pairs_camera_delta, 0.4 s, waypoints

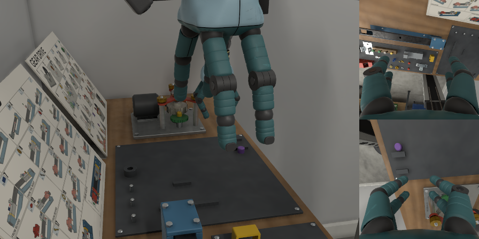R 97 -24 929, 1 92 40, -100 5 -8, 41, tips 18 -29 131, 19 28 131, -19 29 131, -19 -29 131. L 39 -13 361, 2 92 39, -31 -37 88, 112, tips 19 66 131, 19 -66 131, -19 -66 131, -19 66 131. Base. Camera 1286, -2 -92 -39

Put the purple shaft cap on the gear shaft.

R: position x=+59 y=+61 z=-32 rotation rx=-0.1 ry=-4.1 rz=-1.8 grip=+1 thumb thumb_x=+0 thumb_y=+0 thumb_z=+0 index index_x=+0 index_y=+0 index_z=+0 middle middle_x=+0 middle_y=+1 middle_z=+0 ring ring_x=+0 ring_y=+0 ring_z=+0 | L: position x=+0 y=+0 z=+0 rotation rx=+0.0 ry=+0.0 rz=-0.1 | base forward=+0 left=+0 turn_left=+0.0
